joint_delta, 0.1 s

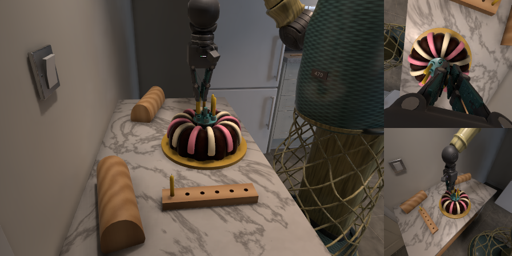R joints 143 22 34 119 -51 -50 -10, 624 -96 202, 1 -1 -100, 92 -39 1, 9. Torso joints 662. Base. Camera 1012 528 462, -44 -77 -46, -87 49 2

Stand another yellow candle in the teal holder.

R497497498501498505502498 B500500500
